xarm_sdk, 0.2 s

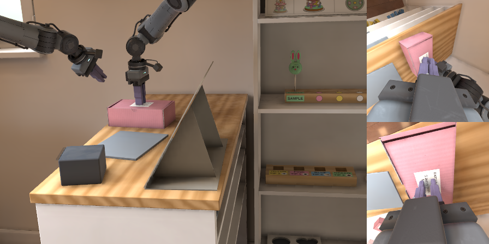R 415 3 87, 2 -1 -100, 100 -4 2, 17. L 345 123 190, 66 -27 -70, 65 -27 71, 6. Base. Camera -1338 -641 534, 93 25 -28, 25 -97 -5
right.set_servo_cartesian([414.8, 3.3, 86.9, 178.7, 0.3, 87.8])
right.set_gripper_position(154)
left.set_servo_cartesian([344.7, 123.3, 189.8, 134.8, -0.2, 67.8])
left.set_gripper_position(54)
base.move(0.0, 0.0, 0.0)

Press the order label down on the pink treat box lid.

right.set_servo_cartesian([415.6, 21.0, 86.6, 178.7, 0.2, 87.8])
left.set_servo_cartesian([344.9, 123.5, 189.9, 134.7, -0.2, 67.8])
left.set_gripper_position(72)
